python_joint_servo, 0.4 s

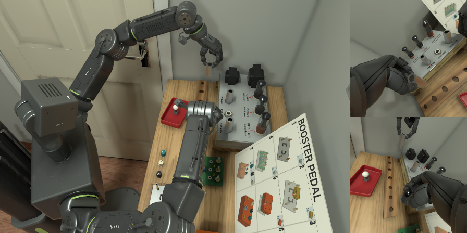R joints 133 31 -108 94 118 -56 37, 513 -17 128, -14 22 -97, 88 47 -2, 13, tips 13 27 105, 20 53 105, 5 53 105, -8 36 47, -18 35 43. L joints 131 28 -112 55 126 -73 -9, 620 174 196, -1 0 -100, -83 56 0, 19, tips 13 -21 104, 20 -53 106, 5 -51 105, -8 -36 47, -18 -35 43. Torso joints 504. Base. Camera 274 -488 809, 18 60 -78, 94 -33 -4
right.servo_j([2.313, 0.542, -1.890, 1.637, 2.058, -0.976, 0.648])
right.gripper.move(0.013)
right.move_thumb(0.013, 0.027, 0.105)
right.move_index(0.020, 0.053, 0.105)
right.move_middle(0.005, 0.053, 0.105)
right.move_ring(-0.008, 0.036, 0.047)
right.move_little(-0.018, 0.035, 0.043)
left.servo_j([2.287, 0.492, -1.948, 0.961, 2.193, -1.281, -0.154])
left.gripper.move(0.019)
left.move_thumb(0.013, -0.021, 0.104)
left.move_index(0.020, -0.053, 0.106)
left.move_middle(0.005, -0.051, 0.105)
left.move_ring(-0.008, -0.036, 0.047)
left.move_little(-0.018, -0.035, 0.043)
torso.move(0.504)
base.move(0.000, 0.000, 0.000)

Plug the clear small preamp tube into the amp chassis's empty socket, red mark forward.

right.servo_j([2.437, 0.288, -2.091, 1.471, 1.920, -1.006, 1.244])
right.gripper.move(0.000)
right.move_thumb(0.015, 0.043, 0.100)
right.move_index(0.019, 0.046, 0.103)
right.move_middle(0.004, 0.045, 0.102)
left.servo_j([2.287, 0.493, -1.948, 0.963, 2.193, -1.280, -0.154])
left.gripper.move(0.003)
left.move_thumb(0.015, -0.031, 0.102)
left.move_index(0.019, -0.043, 0.103)
left.move_middle(0.005, -0.051, 0.104)
left.move_little(-0.018, -0.034, 0.044)
